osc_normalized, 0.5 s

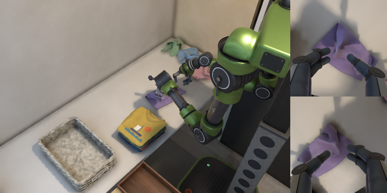R 475 -129 907, 26 1 -97, -75 -62 -21, 36, tips 0 -27 145, 12 26 147, -12 26 146. L 519 24 906, 23 -10 -97, 37 -91 18, 36, tips 0 27 146, 12 -26 147, -12 -26 147. Base. Camera -140 978 2050, 44 -54 -72, -77 -64 1

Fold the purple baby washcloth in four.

[-0.018, -0.018, 0.097, 0.000, 0.000, 0.000, 0.41, 0.000, 0.000, 0.000, 0.000, 0.000, 0.000, 0.000, 0.000, 0.000, -0.012, 0.008, 0.097, 0.000, 0.000, 0.000, 0.40, 0.000, 0.000, 0.000, 0.000, 0.000, 0.000, 0.000, 0.000, 0.000, 0.000, 0.000, 0.000]
